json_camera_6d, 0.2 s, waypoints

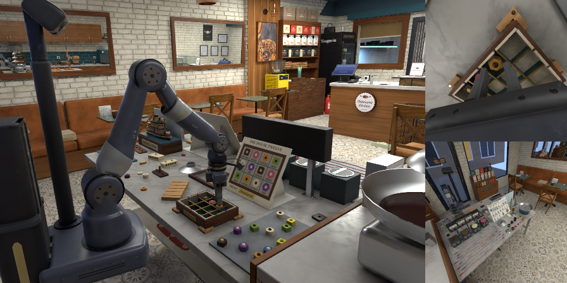R 23 217 1131, 3 96 26, 12 26 -96, 30. Base. Camera 561, -3 -96 -26
{"arm": {"position": [0.023, 0.217, 1.131], "rotation": [0.992, -0.064, 0.110, 0.123, 0.259, -0.958], "gripper": 0.030}, "base": [0.000, 0.000, 0.000]}

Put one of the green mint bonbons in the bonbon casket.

{"arm": {"position": [0.032, 0.204, 1.114], "rotation": [0.996, -0.055, 0.076, 0.088, 0.260, -0.962], "gripper": 0.040}, "base": [0.000, 0.000, 0.000]}
